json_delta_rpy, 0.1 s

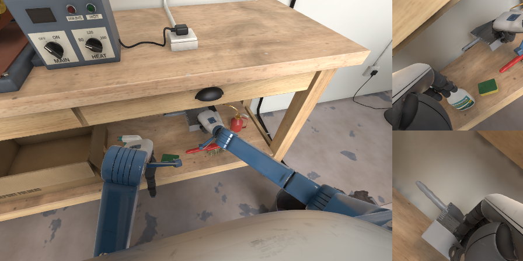R 841 -227 127, 52 4 -86, 84 16 51, 0, tips 22 62 173, 29 81 177, 5 80 176, -18 78 172, -39 83 155. L 506 56 312, 0 0 -100, -100 0 0, 136, tips 21 15 175, 30 -148 177, 6 -149 178, -18 -150 173, -40 -147 146. Head -14 48. Camera 131 -20 920, 65 -16 -75, -24 -97 0

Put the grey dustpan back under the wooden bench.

{"right": {"position": {"x": 4.0, "y": -1.2, "z": -20.3}, "rotation": {"roll": 0.1, "pitch": 1.2, "yaw": 0.0}}, "left": {"position": {"x": -0.1, "y": -0.3, "z": 0.1}}}
